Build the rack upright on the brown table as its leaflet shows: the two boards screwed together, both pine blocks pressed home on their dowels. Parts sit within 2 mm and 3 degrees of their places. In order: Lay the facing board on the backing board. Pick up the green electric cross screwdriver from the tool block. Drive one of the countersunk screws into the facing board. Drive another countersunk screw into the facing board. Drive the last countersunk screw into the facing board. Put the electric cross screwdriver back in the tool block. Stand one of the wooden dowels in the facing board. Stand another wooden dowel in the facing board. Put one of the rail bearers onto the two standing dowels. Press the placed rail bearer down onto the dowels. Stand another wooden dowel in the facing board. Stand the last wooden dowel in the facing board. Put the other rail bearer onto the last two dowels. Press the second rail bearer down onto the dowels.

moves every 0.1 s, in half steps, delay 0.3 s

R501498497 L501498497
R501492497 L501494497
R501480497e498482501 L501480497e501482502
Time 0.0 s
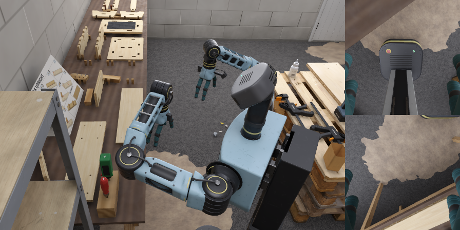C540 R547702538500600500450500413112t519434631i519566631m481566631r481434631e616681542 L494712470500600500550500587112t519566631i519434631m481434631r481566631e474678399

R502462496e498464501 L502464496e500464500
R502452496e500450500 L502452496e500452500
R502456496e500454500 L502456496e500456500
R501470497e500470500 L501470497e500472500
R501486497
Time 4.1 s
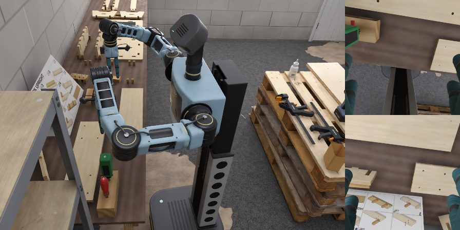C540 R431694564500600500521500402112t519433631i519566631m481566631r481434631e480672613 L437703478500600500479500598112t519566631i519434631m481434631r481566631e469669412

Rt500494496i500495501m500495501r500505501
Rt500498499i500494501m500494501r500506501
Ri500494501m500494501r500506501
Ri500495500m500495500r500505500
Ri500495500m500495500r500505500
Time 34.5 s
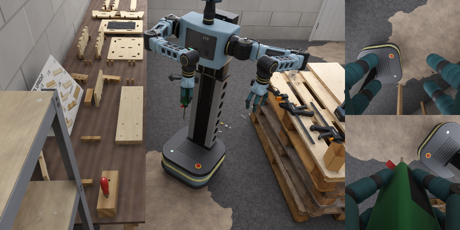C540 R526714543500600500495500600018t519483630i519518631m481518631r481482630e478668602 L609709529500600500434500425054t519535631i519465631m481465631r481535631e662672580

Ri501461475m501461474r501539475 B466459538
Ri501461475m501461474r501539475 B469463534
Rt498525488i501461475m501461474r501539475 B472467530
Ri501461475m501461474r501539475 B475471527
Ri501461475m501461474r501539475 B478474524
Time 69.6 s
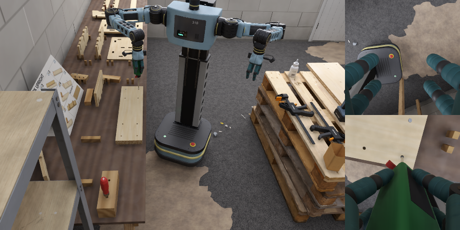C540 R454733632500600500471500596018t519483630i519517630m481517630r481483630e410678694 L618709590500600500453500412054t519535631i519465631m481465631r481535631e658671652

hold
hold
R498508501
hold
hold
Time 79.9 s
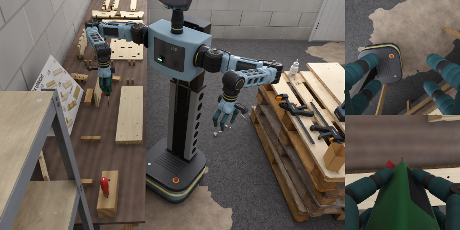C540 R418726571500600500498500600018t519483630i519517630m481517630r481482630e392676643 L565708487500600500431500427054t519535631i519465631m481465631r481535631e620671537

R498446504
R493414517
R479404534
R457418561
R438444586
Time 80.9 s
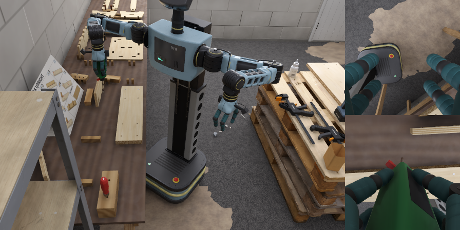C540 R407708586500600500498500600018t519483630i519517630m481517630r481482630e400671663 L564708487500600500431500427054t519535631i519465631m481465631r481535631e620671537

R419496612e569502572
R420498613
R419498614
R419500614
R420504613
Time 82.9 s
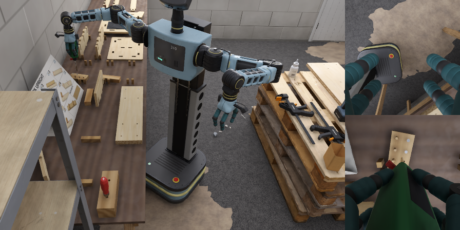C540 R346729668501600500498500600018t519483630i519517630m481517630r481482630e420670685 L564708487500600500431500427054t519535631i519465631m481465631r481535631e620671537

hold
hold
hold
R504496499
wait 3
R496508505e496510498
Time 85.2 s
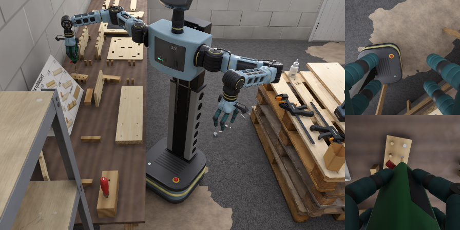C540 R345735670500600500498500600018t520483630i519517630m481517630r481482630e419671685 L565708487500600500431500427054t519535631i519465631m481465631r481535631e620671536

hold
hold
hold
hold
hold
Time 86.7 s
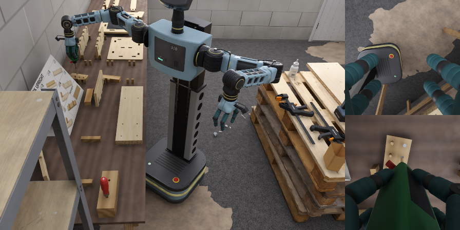C540 R345735670500600500498500600018t520483630i519517630m481517630r481482630e419671685 L565708487500600500431500427054t519535631i519465631m481465631r481535631e620671536

R507442493
R515434480
R534434455
R550436429e518496512
R564438410e518502512
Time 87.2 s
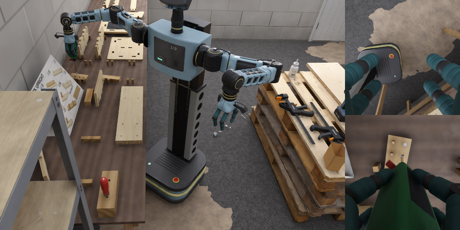C540 R346728669500600500498500600018t520483630i519517630m481517630r481482630e420670685 L564708487500600500431500427054t519535631i519465631m481465631r481535631e620671536

R570438401
R572438397
R574438396
R574440396
R574444393
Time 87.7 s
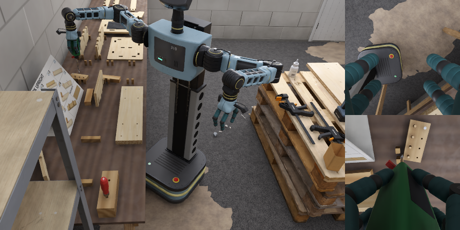C540 R358715650499600501498499600018t520483630i519517630m481517630r481482630e424669688 L564708487500600500431500427054t519535631i519465631m481465631r481535631e620671536

R576452392
R576460389
R578468388
R580476387
R581486386
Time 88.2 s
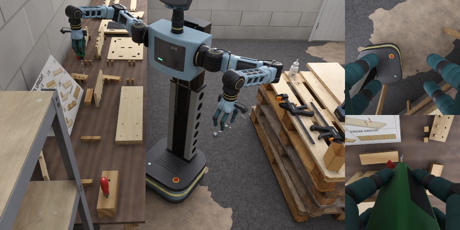C540 R373703627499600501498499600018t520483630i519517630m481517630r481482630e420668685 L564708487500600500431500427054t519535631i519465631m481465631r481535631e620671536

R581492386
R581496386
R581498386
R580500384
R581500386
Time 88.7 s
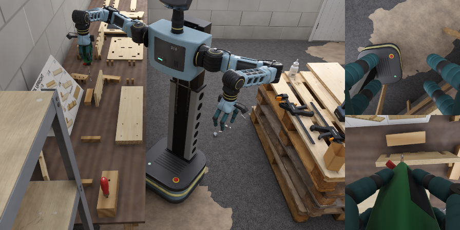C540 R390701602499600501498499600018t520483630i519517630m481517630r481482630e407669673 L564708487500600500431500427054t519535631i519465631m481465631r481535631e620671536

R581502386e444512373 Le498500501
R581506386e455508368 Le498500501
R581512386
R581520388
R581528388e490510366
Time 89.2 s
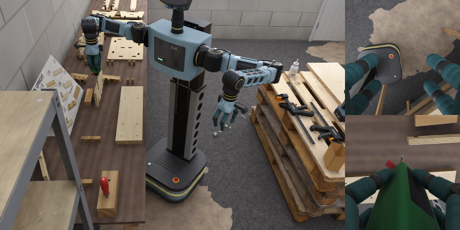C540 R407701577500600501498499600018t520483630i519517630m481517630r481482630e393672648 L564708487500600500431500427054t519535631i519465631m481465631r481535631e620671536

R578536391e502506372
R577544393e513508377 Le500498500
R575548395e522510380
R575552397
R574552396
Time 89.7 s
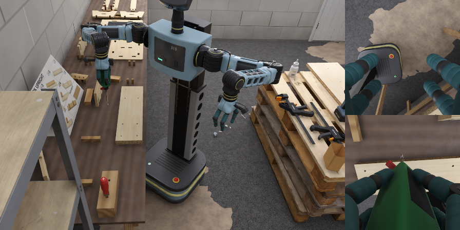C540 R423708553500600501498499600018t520483630i519517630m481517630r481482630e391674619 L564709487500600500431500427054t519535631i519465631m481465631r481535631e620672536

R572550400
R567546407
R554536426
R540526448
R522514472
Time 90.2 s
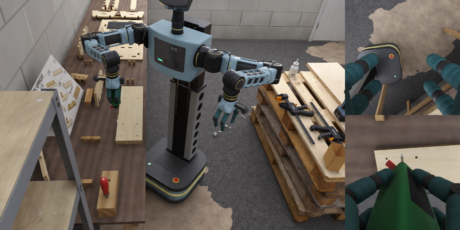C540 R438720530500600502498498600018t520483630i519517630m481517630r481482630e400677595 L565709487500600500431500427054t519535631i519465631m481465631r481535631e620672537

hold
hold
hold
hold
hold
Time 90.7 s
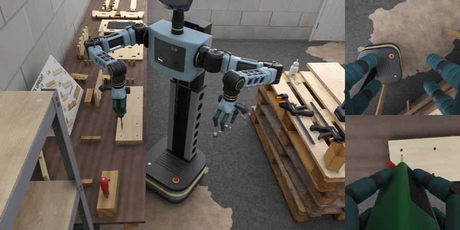C540 R444723523500600501498499600018t520483630i519517630m481517630r481482630e404678588 L565708487500600500431500427054t519535631i519465631m481465631r481535631e620672537

hold
hold
R498496504
hold
hold
R499498506
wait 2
R492508503
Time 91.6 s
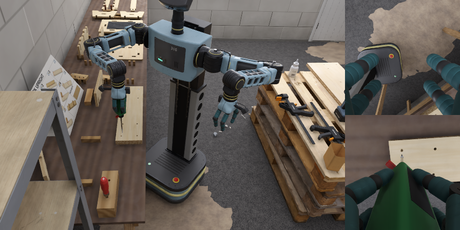C540 R443723523500600500498500600018t520483630i519517630m481517630r481482630e404678588 L565709487500600500431500427054t519535631i519465631m481465631r481535631e620672537

R487518502
R487524502
R491520501
R497518502
R499516503
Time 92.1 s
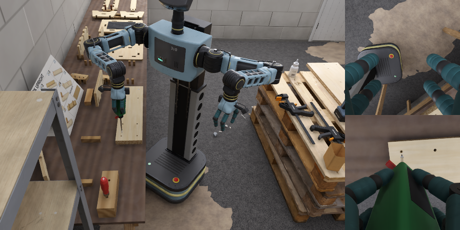C540 R442726523500600501498499600018t520483630i519517630m481517630r481482630e403680589 L565709487500600500431500427054t519535631i519465631m481465631r481535631e620672537

R501520504
R499522503
R499524503
R499522503
R501516504i501461474m501462475r501539474
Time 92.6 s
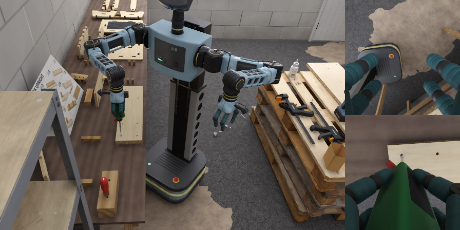C540 R441731523500600500498500600018t520483630i519517630m481517630r481482630e403682589 L565709487500600500431500427054t519535631i519465631m481465631r481535631e620672537

hold
hold
R498508501
Ri501461474m501462475r501539475
hold
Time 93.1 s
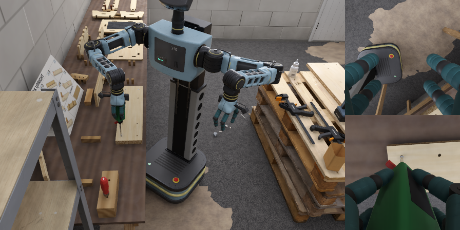C540 R442733523500600500498500600018t520483630i519517630m481517630r481482630e404683590 L565708487500600500431500427054t519535631i519465631m481465631r481535631e620672536

R498508504
hold
R498508504
hold
R499508503
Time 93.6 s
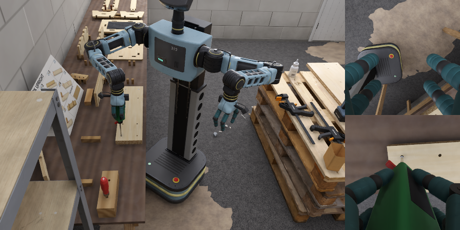C540 R442734523500600500498500600018t520483630i519517630m481517630r481482630e404683590 L565709487500600500431500427054t519535631i519465631m481465631r481535631e620672536

hold
R499508503
hold
hold
R498510504i501461474m501462475r501539474
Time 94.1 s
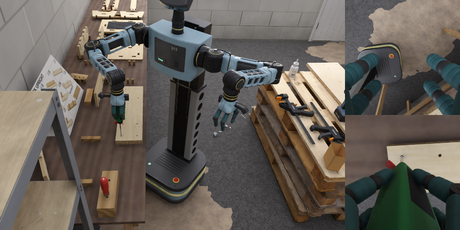C540 R442734523500600500498500600018t520483630i519517630m481517630r481482630e404683590 L565709487500600500431500427054t519535631i519465631m481465631r481535631e620672536

Ri501461474m501462475r501539474
Ri501461474m501462475r501539474
Ri501461474m501462475r501539474
Ri501461474m501462475r501539475
Ri501461474m501462475r501539475
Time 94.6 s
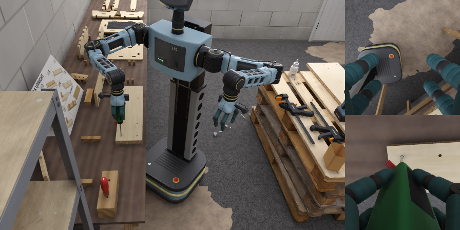C540 R442734523500600500497500600018t520483630i519517630m481517630r481483630e404683590 L565709487500600500431500427054t519535631i519465631m481465631r481535631e620672536

R499510503i501461474m501462475r501539474
Ri501461474m501462475r501539474
Ri501461474m501462475r501539474
Ri501461474m501462475r501539474
R497510502i501461474m501462475r501539474
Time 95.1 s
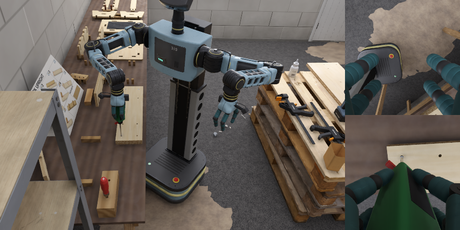C540 R442734523500600500497500600018t520483630i519517630m481517630r481483630e404683590 L565709487500600500431500427054t519535631i519465631m481465631r481535631e620672536

Ri501461474m501462475r501539474
Ri501461474m501462475r501539474
R498510504i501461474m501462476r501539475
Ri501461474m501462476r501539475
R499510503i501461474m501462475r501539474
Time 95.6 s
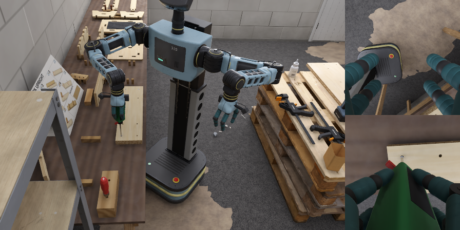C540 R442734523500600500497500600018t520483630i519517630m481517630r481483630e404683590 L565709487500600500431500427054t519535631i519465631m481465631r481535631e620672536

Ri501461474m501461475r501539474
Ri501461474m501462475r501539474
R498510504i501461474m501462475r501539474
Ri501461474m501462476r501539475
R498510504i501461474m501462476r501539475
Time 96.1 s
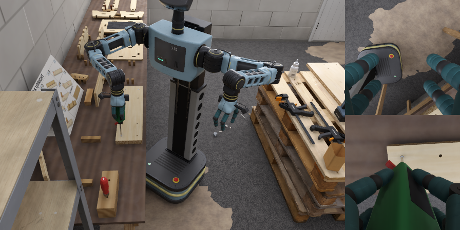C540 R442735523500600500497500600018t520483630i519517630m481517630r481483630e404683590 L565708487500600500431500427054t519535631i519465631m481465631r481535631e620672536

Ri501461474m501461476r501539475
Ri501461474m501461475r501539475
R498512504i501461474m501461475r501539475
Ri501461474m501462475r501539475
Ri501461474m501462475r501539475
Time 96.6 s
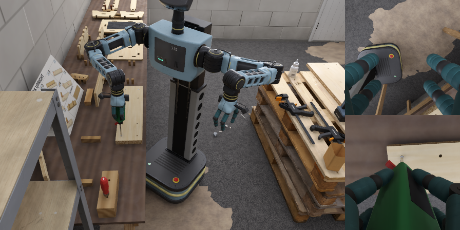C540 R442735523500600500497500600018t520483630i519517630m481517630r481483630e404683590 L565708487500600500431500427054t519535631i519465631m481465631r481535631e620672536

Ri501461474m501462475r501539475
R498512501i501461474m501461476r501539475
Ri501461474m501461476r501539475
Ri501461474m501461475r501539475
R498512504i501461474m501462475r501539475
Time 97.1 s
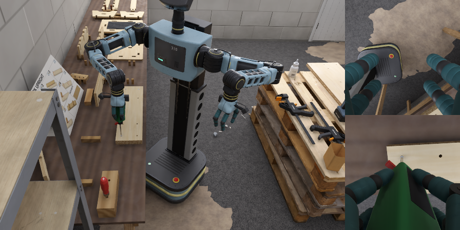C540 R442735523500600500497500600018t520483630i519517630m481517630r481483630e404683590 L565708487500600500431500427054t519535631i519465631m481465631r481535631e620672536

Ri501461474m501462475r501539475
R498512504i501461474m501462475r501539475
Ri501461474m501461475r501539475
Ri501461474m501461475r501539475
R498512504i501461474m501462475r501539475
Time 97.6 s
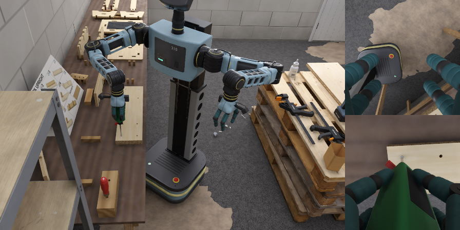C540 R442735523500600500497500600018t519483630i519517630m481517630r481483630e404684590 L565708487500600500431500427054t519535631i519465631m481465631r481535631e620672536

Ri501461474m501462475r501539475
R498512504i501461474m501461475r501539475
Ri501461474m501461475r501539475
Ri501461474m501461475r501539475
R498514504i501461474m501461475r501539475
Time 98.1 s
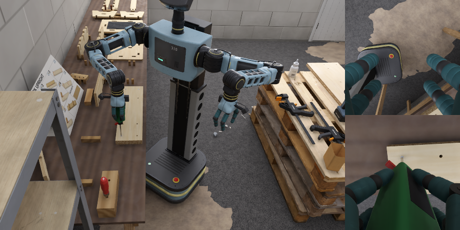C540 R442735523500600500497500600018t519483630i519517630m481517630r481483630e404684590 L565708487500600500431500427054t519535631i519465631m481465631r481535631e620672536

Ri501461474m501461475r501539475
Ri501461474m501462475r501539475
Ri501461474m501461475r501539475
Ri501461474m501461475r501539475
Ri501461474m501461475r501539475
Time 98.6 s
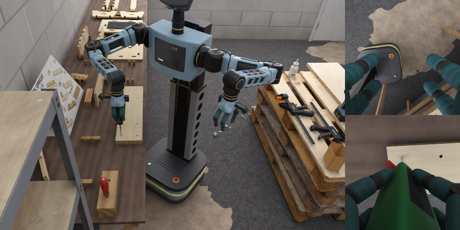C540 R442736523500600500497500600018t519483630i519517630m481517630r481483630e404684590 L565708487500600500431500427054t519535631i519465631m481465631r481535631e620672536

Ri501461474m501461475r501539475
Ri501461474m501461475r501539475
Ri501461474m501461475r501539475
Ri501461474m501461475r501539475
Ri501461474m501461475r501539475
Ri501461474m501461475r501539475
Ri501461474m501461475r501539475
Ri501461474m501461475r501539475
Ri501461474m501461475r501539475
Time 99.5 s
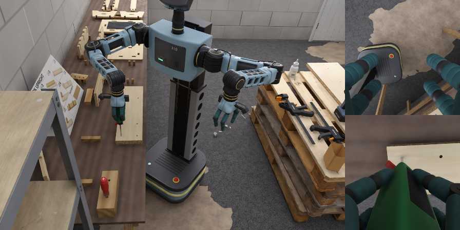C540 R442736523500600500497500600018t519483630i519517630m481517630r481483630e404684590 L565708487500600500431500427054t519535631i519465631m481465631r481535631e620672536

Ri501461474m501461475r501539475
Ri501461474m501461475r501539475
Ri501461474m501461475r501539475
Ri501461474m501461475r501539475
Ri501461474m501461475r501539475
Ri501461474m502461475r501539475
Ri501461474m502461475r501539475
R499510503i501461474m502461475r501539475
R499490503i501461474m502461475r501539475
R496466505i501461474m502461475r501539475
R489442515i501461474m502461475r502539475
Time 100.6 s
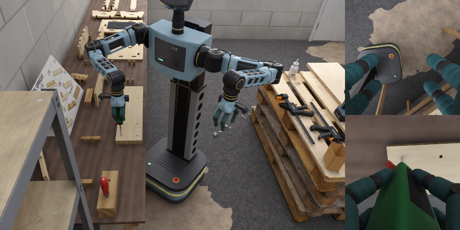C540 R442736523500600500497500600018t519483630i519517630m481517630r481483630e404684590 L565708487500600500431500427054t519535631i519465631m481465631r481535631e620672536

R480428531t498525488i501461474m502462475r502539474
R463432562i501461474m502462475r502539474
R445440586i501461474m502462475r502539475
R429448602i502461474m502461475r502539475
R424452608i501461474m502461475r502539475
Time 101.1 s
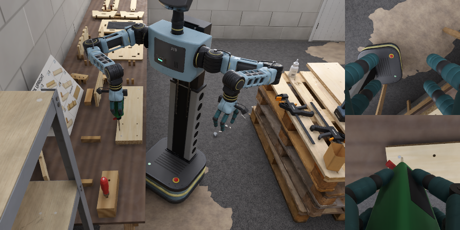C540 R439725527500600500498500600018t519483630i519517630m481517630r481482630e400680594 L565709487500600500431500427054t519535631i519465631m481465631r481535631e620672537

R424454611i501461474m502461475r502539474
R425454610i501461474m502461475r502539474
R426456612i501461474m502462475r502539474
R425460613i501461474m502461475r502539475
R423466614i501461474m502461475r501539475
